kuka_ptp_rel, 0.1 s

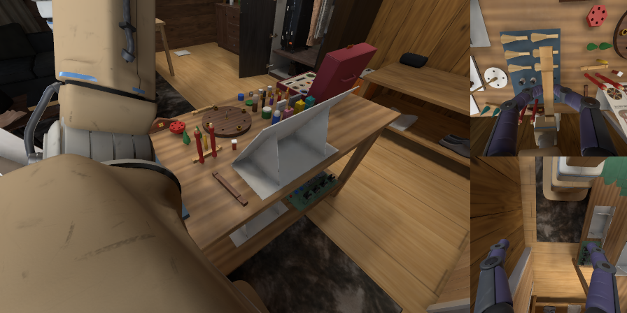R joints 147 15 -120 99 -71 50 78, 367 -177 305, 0 0 -100, 0 100 0, 126, tips 0 -74 146, 0 74 147. L joints 151 23 62 105 69 48 -62, 55 617 294, 0 0 -100, 100 -1 0, 12, tips 0 14 145, 0 -15 146. Torso joints 440. Base. Head 55 45. Camera 72 69 537, 40 58 -71, 82 -57 0

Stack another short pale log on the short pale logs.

R: PTP_REL {A1 0.08, A2 0.10, A3 0.11, A4 0.20, A5 -0.01, A6 -0.03, A7 0.14}
L: PTP_REL {A1 0.07, A2 0.04, A3 -0.12, A4 0.03, A5 0.00, A6 0.00, A7 -0.13}
L: GRIP(0.0)
SET_base({forward -2.4, left 0.0, turn_left 0.00})
